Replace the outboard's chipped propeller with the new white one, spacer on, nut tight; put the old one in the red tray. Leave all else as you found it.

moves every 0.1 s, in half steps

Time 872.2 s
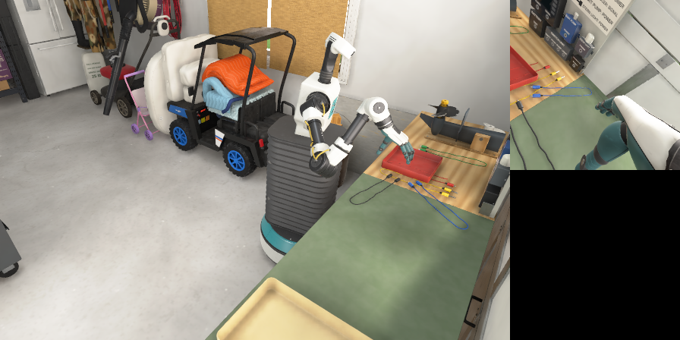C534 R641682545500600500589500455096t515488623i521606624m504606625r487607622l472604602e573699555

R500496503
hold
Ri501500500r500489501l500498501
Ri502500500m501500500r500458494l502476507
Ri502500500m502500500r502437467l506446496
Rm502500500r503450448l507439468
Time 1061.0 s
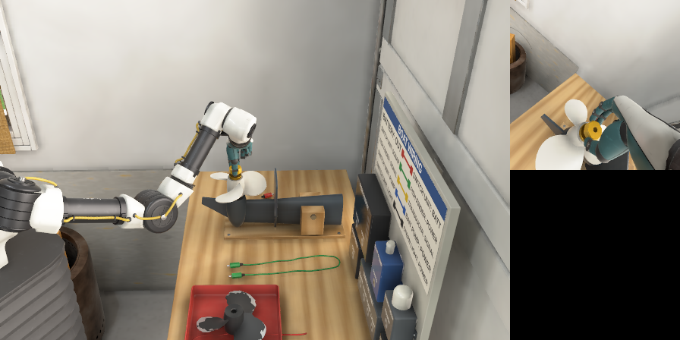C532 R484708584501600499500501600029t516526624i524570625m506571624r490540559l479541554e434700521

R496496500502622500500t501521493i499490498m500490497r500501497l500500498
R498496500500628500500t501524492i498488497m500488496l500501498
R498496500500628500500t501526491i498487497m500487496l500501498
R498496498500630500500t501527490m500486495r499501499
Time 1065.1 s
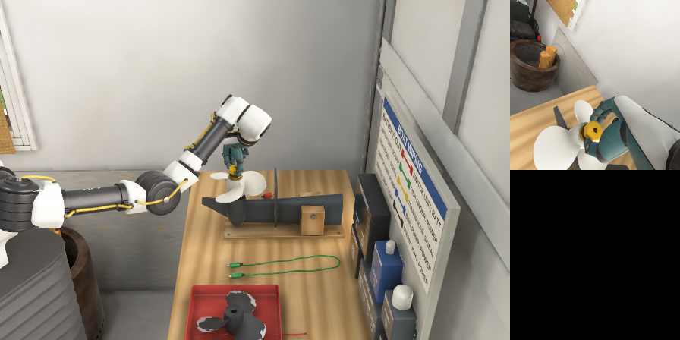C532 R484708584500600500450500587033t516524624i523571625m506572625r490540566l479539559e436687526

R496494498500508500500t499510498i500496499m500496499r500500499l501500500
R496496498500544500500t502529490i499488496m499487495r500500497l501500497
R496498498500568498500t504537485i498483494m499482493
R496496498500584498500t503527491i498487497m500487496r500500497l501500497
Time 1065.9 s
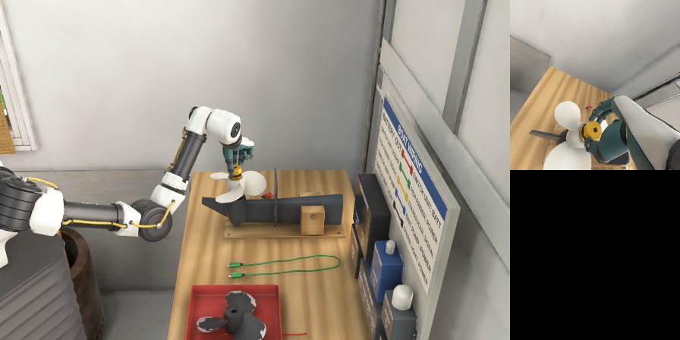C532 R483708584500600500540500592029t515526624i525569625m507571625r490540560l479539555e428708522

R498496498500628500500
R498496496500628500500t503527491i497486496m499484495r500501498l500501498
R498496496498628500500
R498496494496630500500t503525492i497487496m499486495
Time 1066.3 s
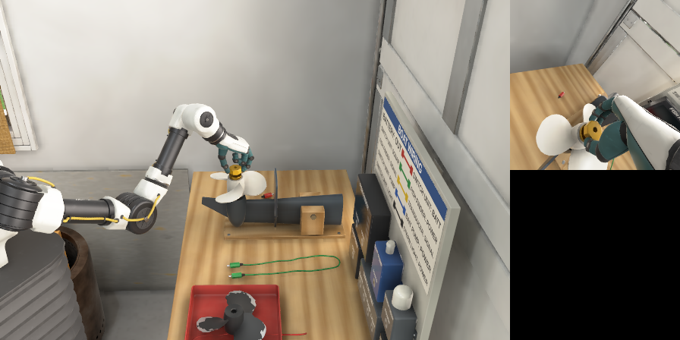C532 R483708585499600501595501530029t516526624i524570625m506571625r490540558l479540552e415710535

R498496494496628500500t501524492r499501499l500501499
R498496494498622500500
R496496494498608500500t499525492r500501499l500501499
R496496492498594500500t499526491i498486496r500501499l500501499
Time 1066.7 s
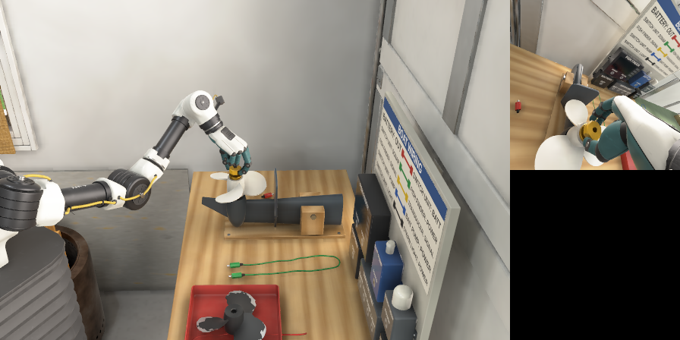C532 R484708585499600501588501453030t518525624i524570625m506571625r490541557l478541551e412697546

R496496492498576500500t499516495i499491498m500492497
R494496492498546500500t500503500i500499500m500499500r499500500l500500501
R494496492498508502500t500499500i500502500m500502500r500499501l500499501
R494496494500464502500t500497500i500504500m500504500
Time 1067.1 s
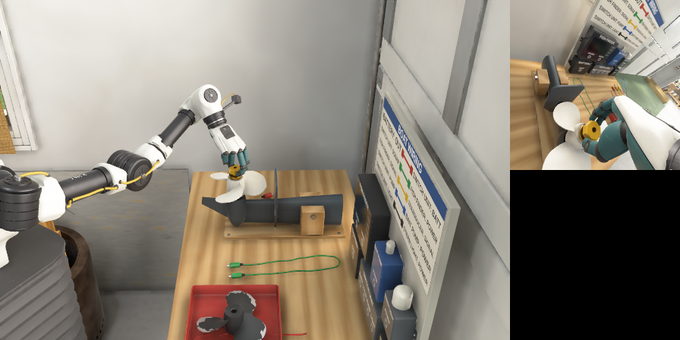C532 R484708585500600500568500427033t519523624i524571625m506571625r490541557l478541551e413687549

R496498496500434502500t498494500i499505500m500506500r500499502l500499501
R498498496500414500500t497494500i500505500m500503500l500500502
R498498498500396500500t497496500i500502500r500501504l501499505
R498498500500382500500t498499500r500500504
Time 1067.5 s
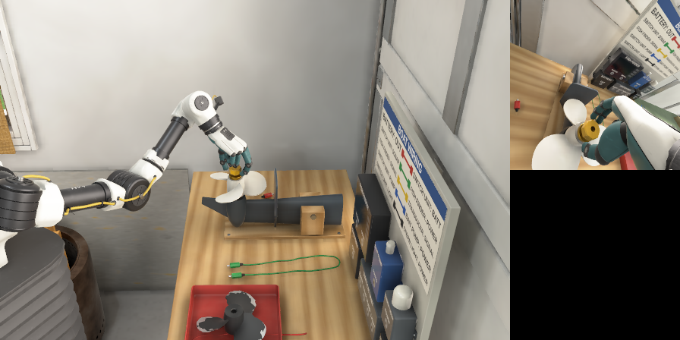C532 R483708584499600500596501471044t516517624i524577625m506576625r490541559l478540554e412702543

R498496498500374500500
R498494498500374498500t500501500r500500502l500500502
R498494498500374498500r500500502
R496496500500372500500r500500502l500500502
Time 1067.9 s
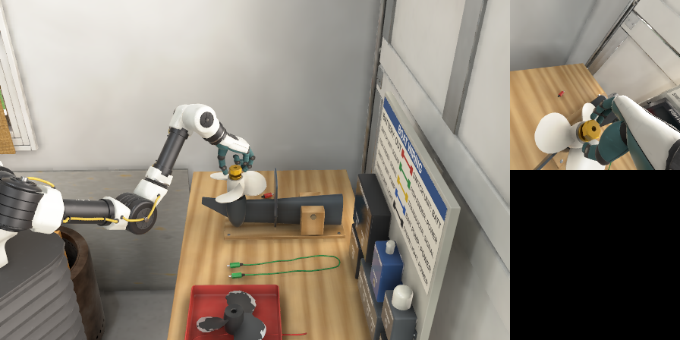C532 R484708584500600499586500551043t515518624i524576625m506576625r490541563l478540558e418711531

R496496500500372500500r500500502
R496496500500372500500r500500502
R498496498502372502500l501500501
R498494498502378502500t500501500
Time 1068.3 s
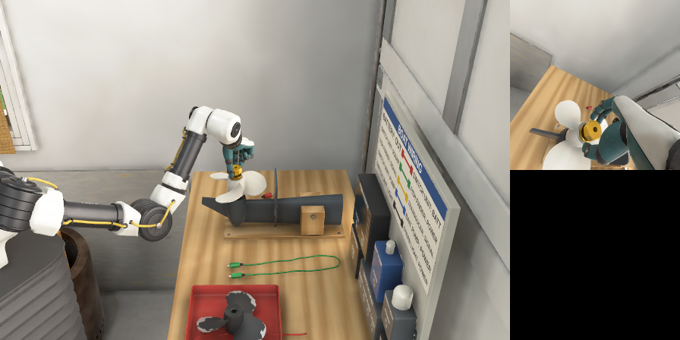C532 R484708584501600499518501598043t515518624i524576625m506576625r490541565l478539559e431705521

R496494498502394502500t500511498i499495499m500496499r500500499l501500499
R496494500502414502500t500501500i500499500m501500500r500500501l500499500
R496496498500426502500t501512498i500494499m500494499r500500499l500500499
R496496498500448500500t501521495i499490499m500490498r500500497l500500497
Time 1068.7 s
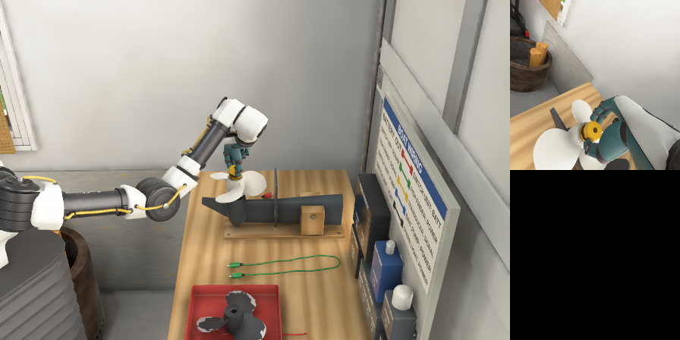C532 R484708584500600500457500590035t516523624i524573625m506573624r490540566l479539559e435690525

R496496498500474500500t501523494i499489498m499489497r500500497l501500497
Rt499495501i500502501m500501501r500500502l500500502
Rt498494501i500503501r500500502l500500502
R496496500500500498500t498494501i500503501m501502501r500500502l500500502
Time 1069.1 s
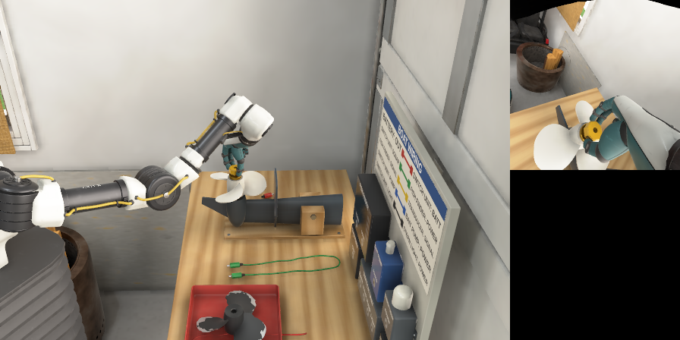C532 R484708584500600500447500585035t516522624i523572625m506573625r490540565l479539559e436686527

Rr500500501l500500501
R496496498t500506500i500494500m500495500
hold
R496496498500510500500m500494500
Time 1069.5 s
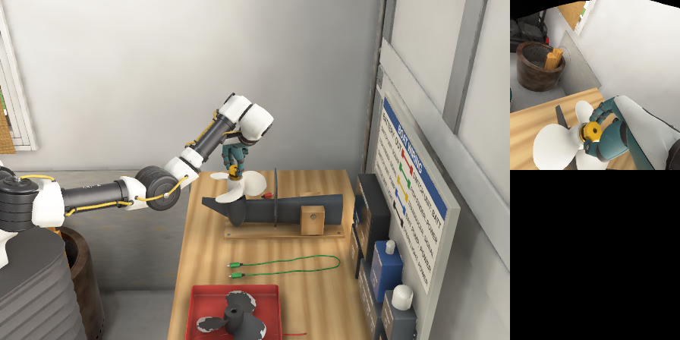C532 R484708584501600500447500585033t515523625i524570626m506571626r490540566l478539560e436686527

R496496498500536500500t501510497i500495498m500496498r500500499l501500499
R496496498500562500500t502521494i499490497m500491496r500500497l501500497
R496496498500578500500t503526492i498489497m499489495
R496496498500594500500t504527491i498487496m499487495r500500497l501500497
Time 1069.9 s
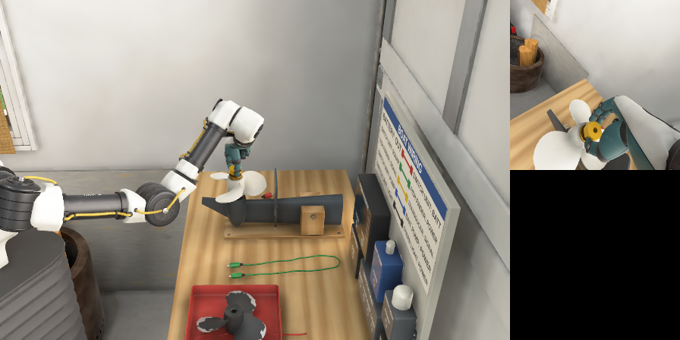C532 R484708584501600500472501596030t514524624i524569625m506571625r490540564l479539558e434697522

R496496498500612500500t503520495i498490498m500490497r500500497l501500497
R496496498500626500500t503519495
R498496498500628500500t503521494i498488497m500488496r500500497l500500498
R498496498500630500500t503523493i498486496m499487495r500500497l500500498
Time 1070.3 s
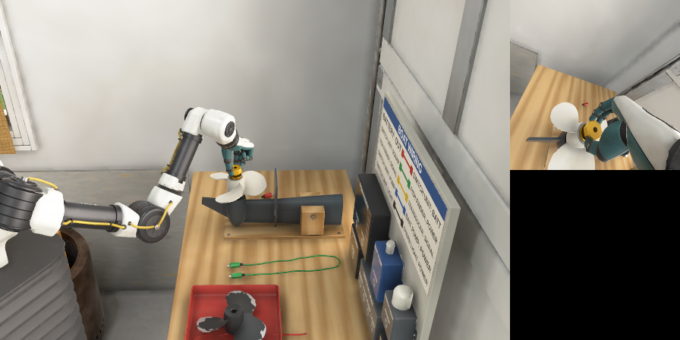C532 R483708584500600500553500585030t515525624i524570626m506571625r490540560l479539554e426710524

R498496498500628500500t503524492m499486495
R498496496498628500500t502520494i499487497m500488496r500501498l500501498
R498496496498628500500t502523493i498487496m500488496
R496496496496628500500r499501498
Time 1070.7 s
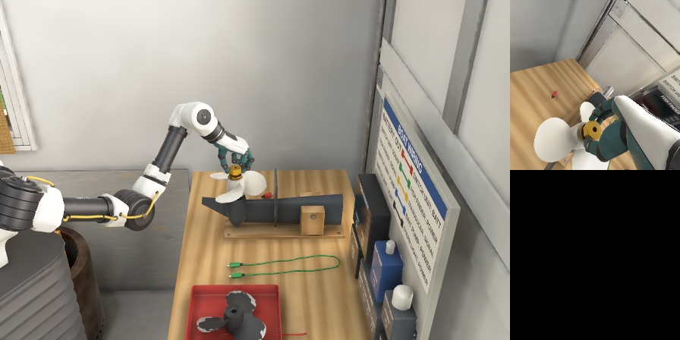C532 R484708585499600501599501516030t516525624i524570626m506571625r491541558l479540552e414709537

R496496496496624500500t501522493r499501499l500501499
R496494494496612500500t500523493
R496494494498598500500t500524492i498485496m500487495r500502499l500501499
R496494494498584500500t500519495i499489498m500490497r500501499l500501500
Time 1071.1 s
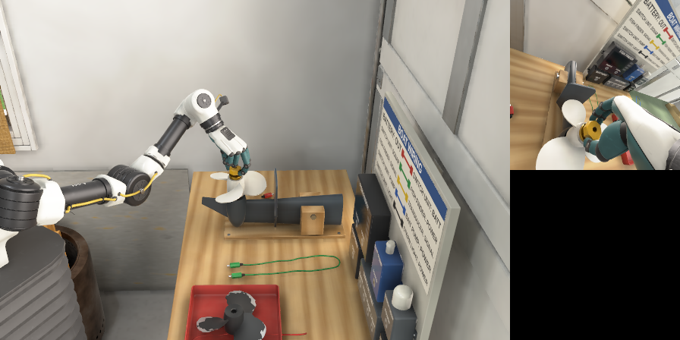C532 R484708585499600500583501444030t516525624i524570625m506570625r490542556l478541551e412695547

R496494492498554500500t500507498i500496499m500497499r500499500l500500501
R494494494500520500500t500499500i500502500m500501500l500499501
R494496494500476500500t500497500i499504500m500504500
R496496496500444502500t500496500i499506500m500506500
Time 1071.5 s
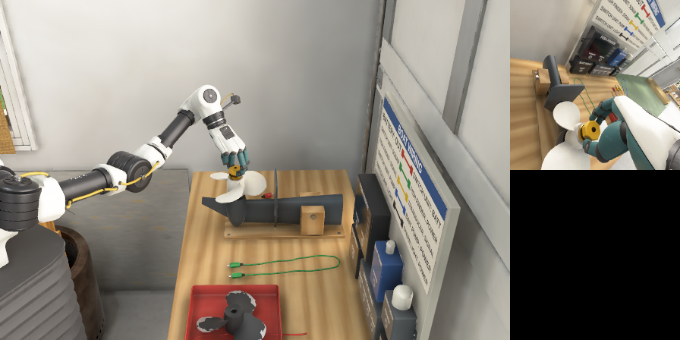C532 R484708584500600500571500430035t517522624i524572625m507572625r490541557l478541552e413689548

R498498498500424502500t499495500i499505500r500500503l500500502
R498498500500406500500i500502500m500502500r500499504l501499503
R498498500500388500500t499498500r500501505
R498496498500378500500r500500505l501499505
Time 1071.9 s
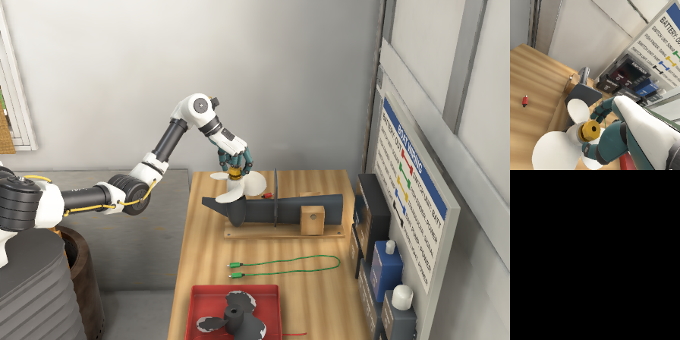C532 R483709584499600500599501483043t516518624i524576625m507576625r490540561l478540554e412704542

R498494496500374498500t499500500r500500504
R496496498500374498500r500499503l500500504
R496496500500372498500r500500502
R496496500500372500500
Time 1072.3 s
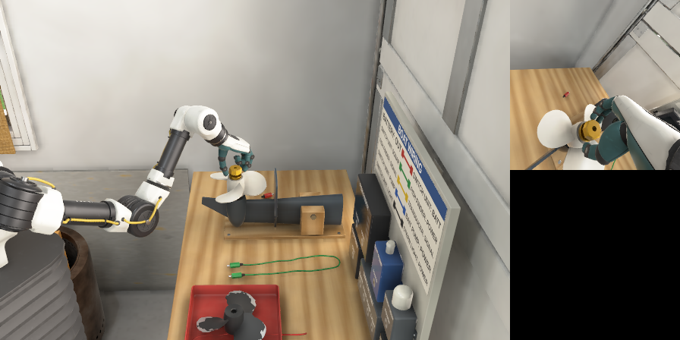C532 R484708584500600499585500553043t515518624i524576625m507576625r490540565l478539559e420711529

R496496500500372500500r500500501
R496496498500374502500
R498494498500372502500t500503500i500497500m500497500
R498494498502388502500t500507499
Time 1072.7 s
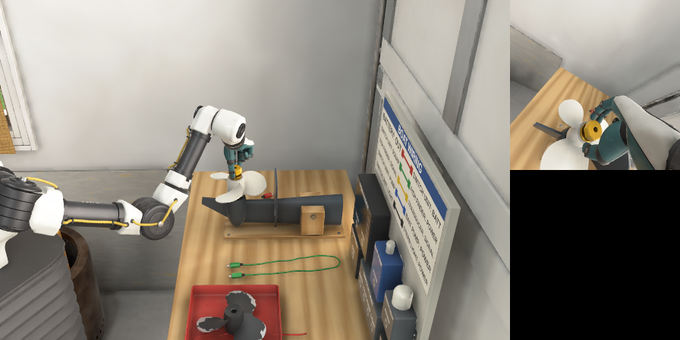C532 R483709584501600498516501599043t515518624i524576625m507576625r490540566l478539559e432703521

R498494500502408502500t500502500
R496496500502420502500t500507499i500496499m500497499r500500499
R496494500500436500500t500502500i500497500m500497500r500500501
R496494498500464500500t500500501i500496500m500496500r500500501
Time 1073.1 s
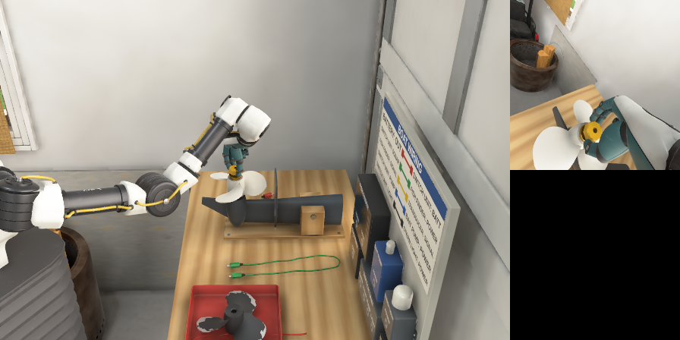C532 R484708584500600500452500588034t516523624i524571625m507572625r490540566l478539559e435688526

R496494498500500500500t500504499i500499500m500499500r500500501
R496496498500538500500t501524493i499490497m499491496r500500497l501500498
R496498496500564500500t504540484i498482495m499483493
R496496498500580498500t505543481i497480494m499480492r500500497l501500497
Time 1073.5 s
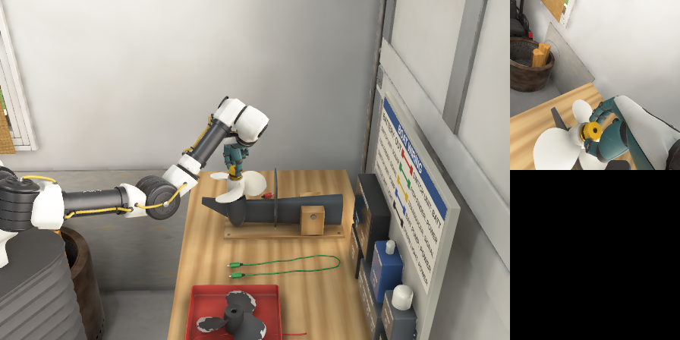C532 R484708584500600499466501594030t515525624i524569625m506571624r490540564l479539558e435694523

R496496500500598500500i497479493m499478492r500500497
R496496500500614500500t505539482r500500497l501500498
R498496500500624500500t504536485i498480494m500480493r500500497l500500498
R498496500500628500500t503531488i498483495m501483494r500500497l500500498
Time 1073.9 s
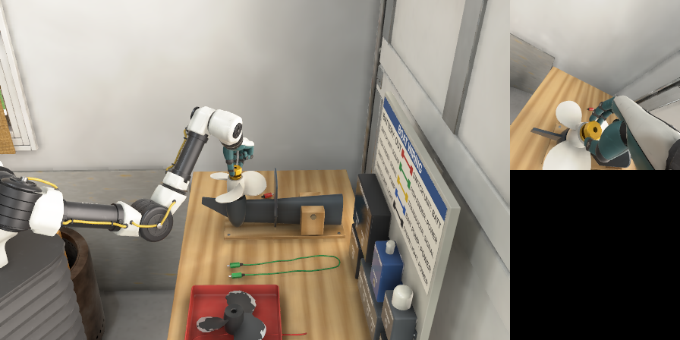C532 R483708584500600500536501593029t516526624i524569625m505571625r490540561l479539555e429708521

R498496498500630500500t502527490i498486496m501486495l500500498
R498496498500628500500t501523493i498488497m500488496r500501497l500501498
R498496496498628500500t501520495i498490498m500489497l500501498
R498496496496628500500t500518495m500490497l500501498
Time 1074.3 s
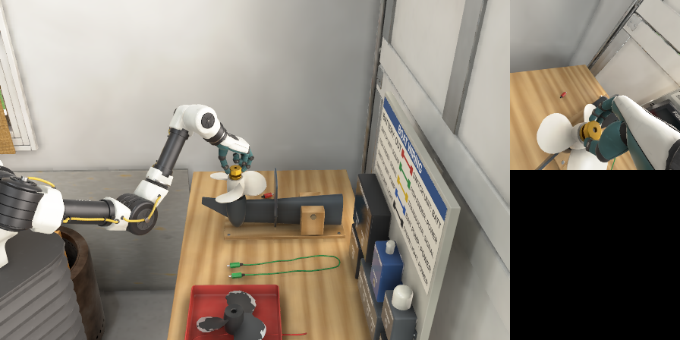C532 R483708585499600501594501535030t516526624i525570625m506571625r490541558l479540553e416710534

R498498494496628500500t500517495i498490498r500501499
R498498494498626498500t500516496i498490498l500501499
R496496494498612498500t500519494i498489497m499489496r499501499
R496496494498598500500t500524493i498487497m499487496r499501499
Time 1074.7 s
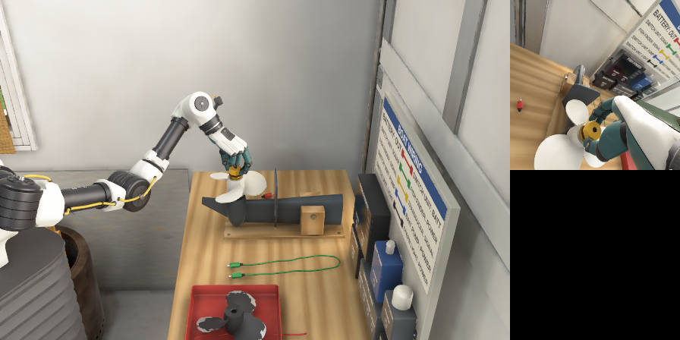C532 R484708585500600501590500456030t517525624i525570625m507571625r490542557l478541551e412699545

R496496492498580502500t500525492
R494496492498550502500t500526491i497486496m499486495r500501499
R494496492498522500500
Ri497487496m500487495
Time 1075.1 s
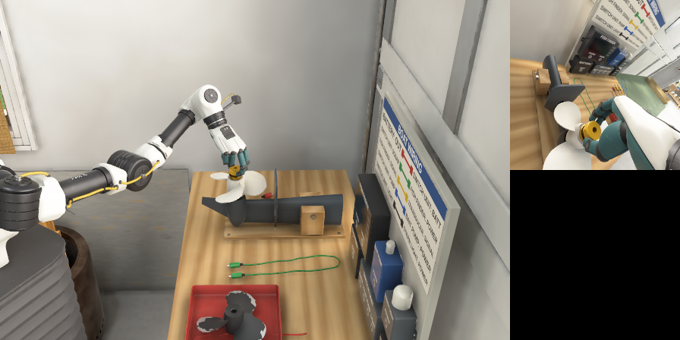C532 R484708585500600500567500426030t517525624i524569625m506570625r490542556l478542551e413687549

Rt499525492m500488496
R494494496500500500500
hold
hold
hold
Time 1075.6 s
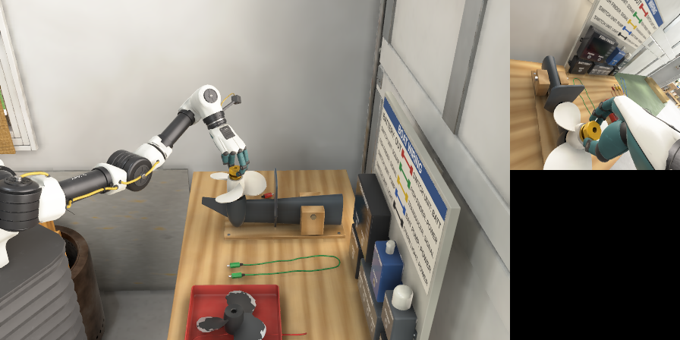C532 R484708585501600500567499426030t517525624i524569625m506570625r490543556l478542551e413687549

hold
R494496494500500502500t499514497i499493499m500493498
R494496492500496504500t500501500i500499500m500499500
R494496492500470504500t500498500i500502500m500502500
R496498494498440502500t499496500i500504500m500504500
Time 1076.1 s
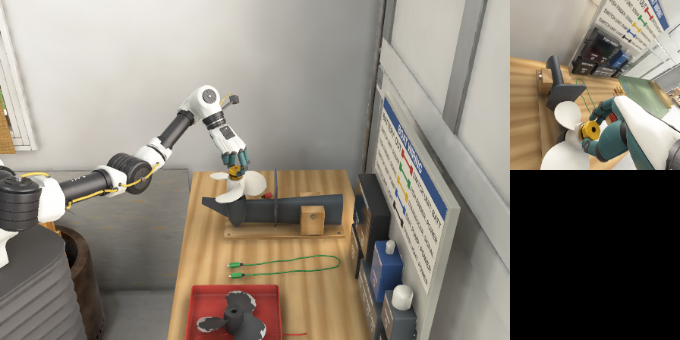C532 R483708585500600500575501434034t518522625i524572626m506572625r490543556l478542551e413689548

R496498494498420500500t498494500i499505500m500506500r500499502l500499501
R498498496500402500500t498495500i499505500m500503500r500499504l500499504
R498498498500388500500i500502500l500499503
R500498500500378500500t499499500r500499506l501499505
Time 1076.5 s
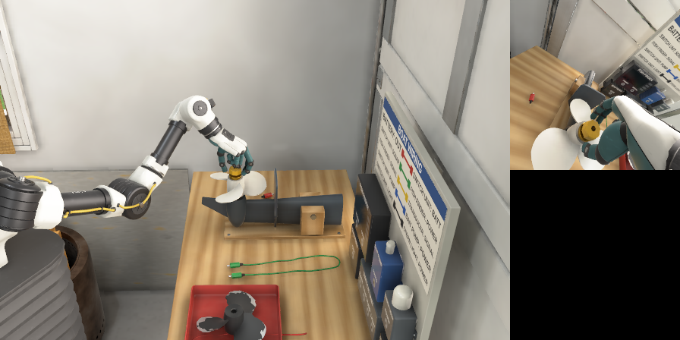C532 R483709584499600500600501494044t516517625i524577626m506576625r490541560l478540554e412705542

R498496500500372500500t499500500
R498496498500372500500r500499505l500500503
R496496498500372498500r500500502l500500502
R496496498500372500500r500500502
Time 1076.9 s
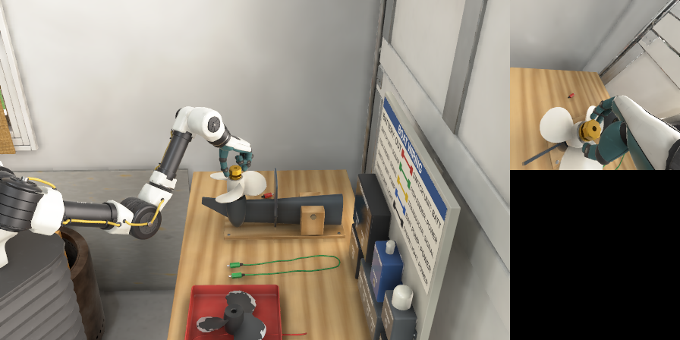C532 R484709584501600499570500571044t515517625i524576626m506576625r490540565l478540558e420711529

R496496500500372500500
R498494500500372502500l501500501
R498496500502376502500t500503500i500496500m500497500l501499501
R496494498502392502500t500507499i500496499m500497499
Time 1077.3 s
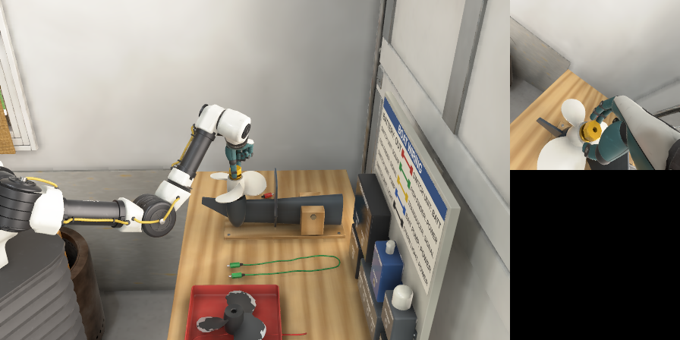C532 R484709584501600499504501600042t515518625i524575626m506575625r490540566l479539559e432703521

R496494498502408502500t500503500i500497500m500498500
R496494498500420502500t500508499i499496499m500496499r500500499l500500499
R496494498500438502500t501518496i499491499m500491498r500500497l500500498
R496496498500466500500t503534487i498482495m499483494l500500497
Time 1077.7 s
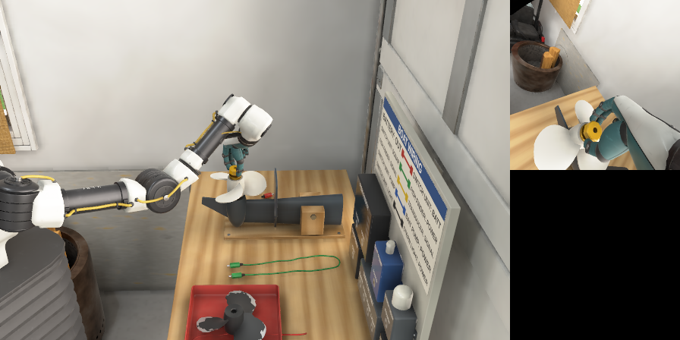C532 R484708584500600500448500586031t516525624i523570625m506571625r490540564l479539558e436688526

R496496498502504498500t505544479i498478493m499478491r500500497
R496496498500542498500t504542480r500500497l501501497
R496496500500566500500i497478493m500478491r500500497
R496496500500582500500t503537484i497479494m500480493r500500497l501501498
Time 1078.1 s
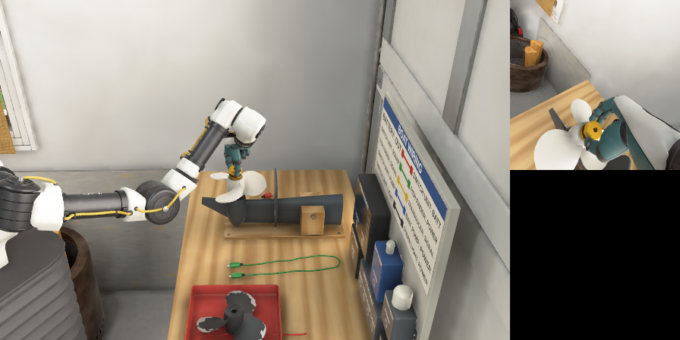C532 R484709584500600500474500596029t516526624i524569625m505571625r490540561l479540555e435694523

R496496500500600500500t503533487i498482495m500482494r500500497l500500498
R496496500500616500500t502528490i498485496m500485495l500500498
R496496500500626500500t501523493i498488497m500487496r500501497l500500498
R498496498500628500500t500518495i498490498m500490497l500501498
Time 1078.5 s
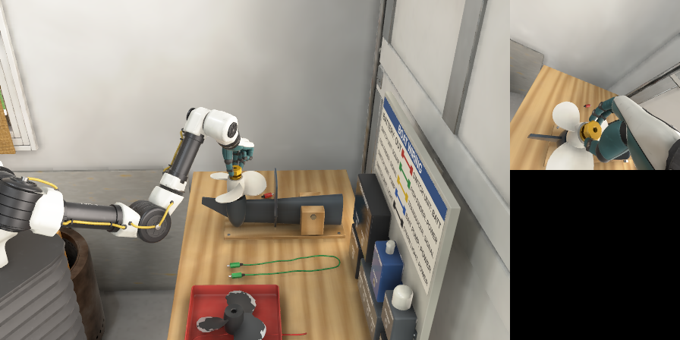C532 R483708584500600500547500588030t515525624i524570625m506571625r490541557l479540552e428708522

R498496498500630500500t500515496i499492498m501491497
R498498496498630500500r499501499l500501499
R498496496498628500500t501518495i498490497m500490496l500501500
R498496496498626500500t502523493i498488497m499487496r499502499
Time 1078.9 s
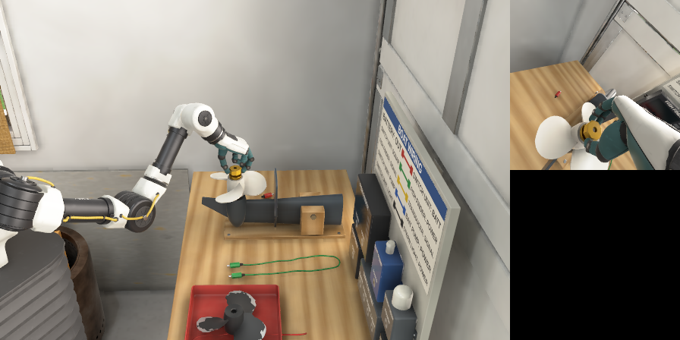C532 R483709585499600501597501523030t515525624i524570625m507571625r490542556l478541551e416710535

R498496494498628500500t502527491i497485496m499485495
R498496494496624500500t502530489i498484495m499484494
R496496494496610500500
R496496494498596500500m500485495
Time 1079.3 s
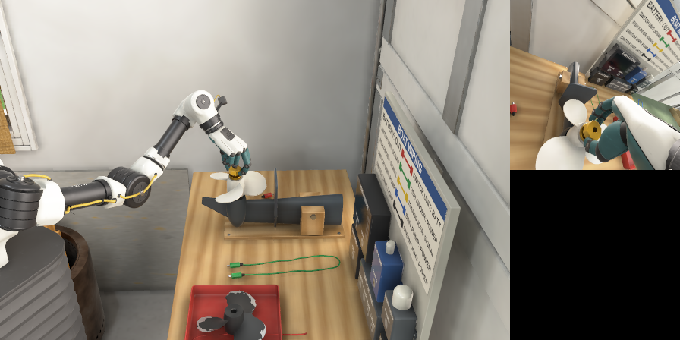C532 R484709585500600501585501448029t516525624i525569625m506570625r489543556l478542551e412698545

R496496492498578500500t501529490i497485496
R496496492498548500500
R494496492t500527491i497486497m499487496
Rt500525492i498487497
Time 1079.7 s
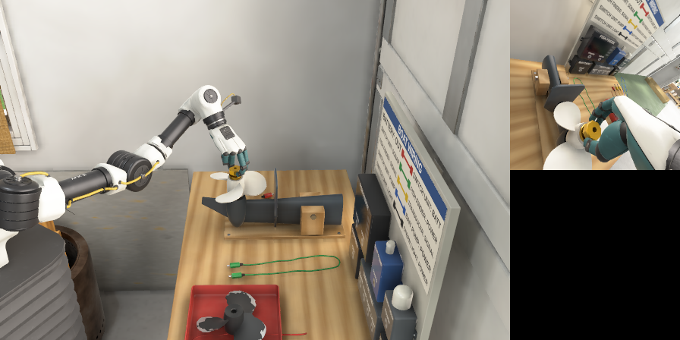C532 R484709585501600500567500426030t517525624i524569625m506570625r489543556l478542551e413687549

Rt500524493i498488497m499488496
R496496498500500500500t499522493i498489497m500489496
hold
hold
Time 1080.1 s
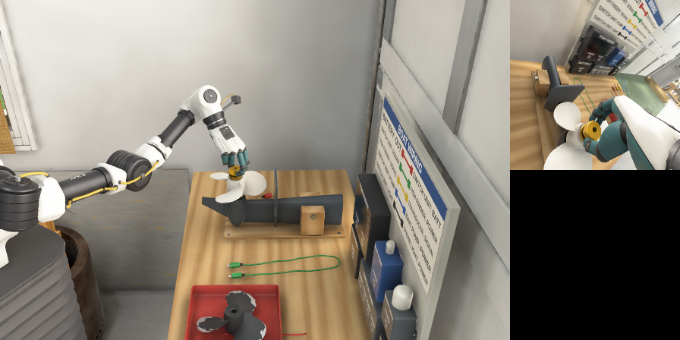C532 R484709585501600501567499426030t516525624i524569625m506570625r489543556l478542551e413687549

hold
hold
R496496498500500500500
hold
hold
hold
R496496498500500500500
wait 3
R496496496500500502500t499515496i499492498m500492498
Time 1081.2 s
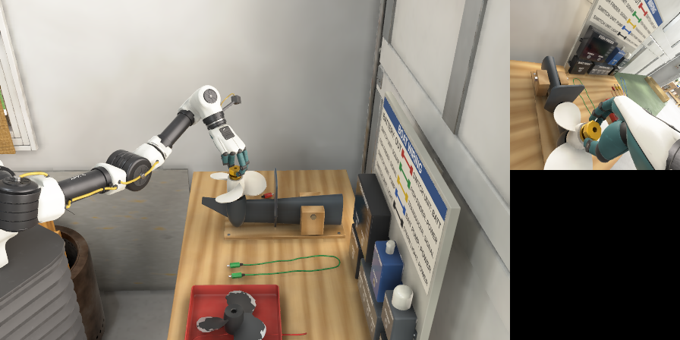C532 R484709585502600501567499425030t516525624i524569625m506570625r489543556l478542551e413687549

R494496492498494504500t500504499i500498499m500498499
R494498492498470504500t500499500i500501500m500501500
R494498494498442502500t499497500i500503500m500504500
R496496496500424500500t499495500i499505500m500506500r500500501
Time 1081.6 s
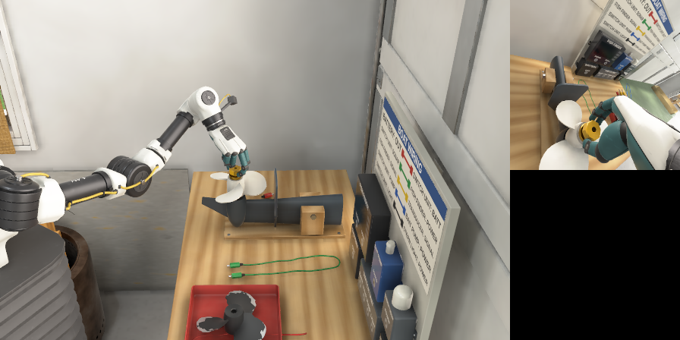C532 R484709585499600500575500434033t517523624i525571625m506571625r489543556l478542551e412693547

R496496498500406500500t498494500i499505500r500499502l500500503
R498496498500386500500t499496500m500502500r500498506l500499504
R498498498500374500500t499499500i500501500r500499504l501498506
R498496498500370498500r501497504
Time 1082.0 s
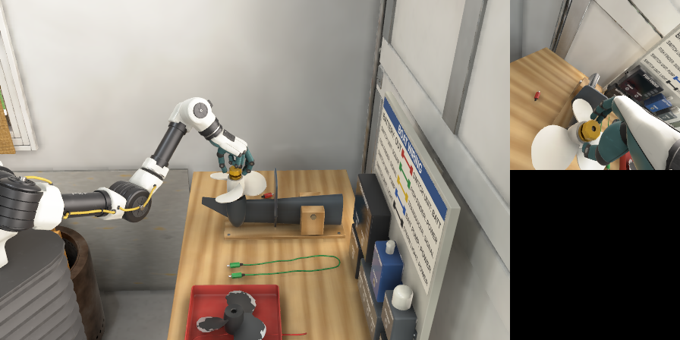C532 R484709584499600500600501504044t515517624i524576625m506576625r490541561l478540555e413708539

R498496500500368498500r501498503l500500502
R496494500500370500500r500499503l500500502
R496494500500372500500
R496496498502374500500r500500502
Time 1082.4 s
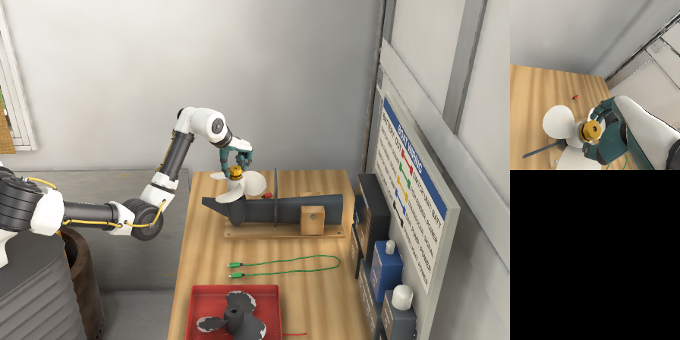C532 R484709584500600498561501579043t515518624i524576625m506576625r490539564l478540559e424711525

R498496498502374502500t500504500i500498500m500498500r500501502l501499501
R498496498500374502500t501514498i499493499m500494499r500501499l501500499
R498494500502396502500t500510500i500490500m500490500r500501501l500499500
R496494500502440502500t500505499i500497499m500497499r500501500
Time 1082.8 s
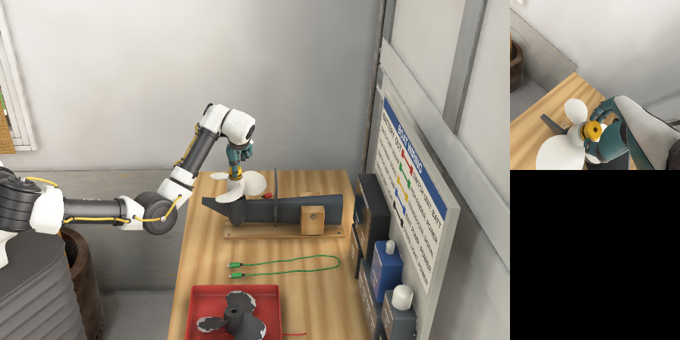C532 R484709584501600499486501599032t516524624i524571625m506572625r490540565l479539559e434699521

Rt501520494i499491498m500491497r500500499l500500499
R496496498500496500500t503538484i498483495m499484493r500500497l501500497
Rt504543479i497479493m499479491l501501497
Rt504544479i497477493m499477491r500500497l501501497
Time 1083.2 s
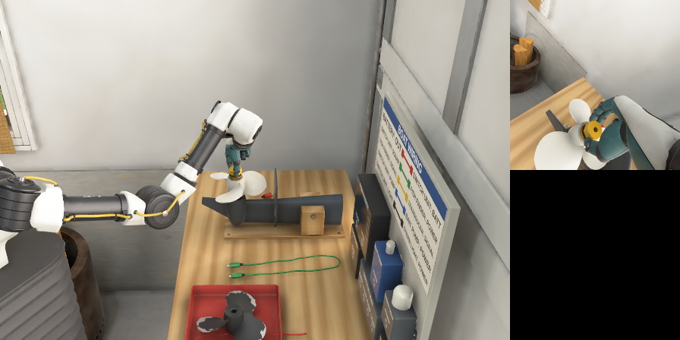C532 R484709584500600500476500597029t516527623i524570625m505571625r490540563l479539557e435697522

R496494500i497476492r500500497
R496494500500504500500l500500498
R496496500500536500500t505543478r500500497l500500498
R498496500500574500500i497478493l500500498
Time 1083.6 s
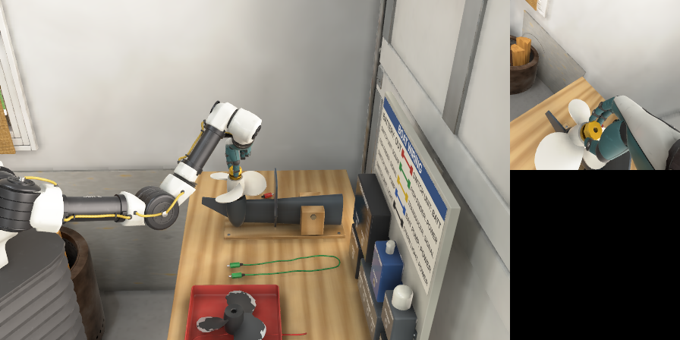C532 R483709584500600500478500598029t515526624i524569625m505571625r490540560l479540554e434699521

R496496500500600498500t505542480i497479493r500501497l500501498
R498496500500608500500
R498496500500610500500t504540481m501479491l500501499
R498496498500608500500t503539482i497479494r499501499l500501499
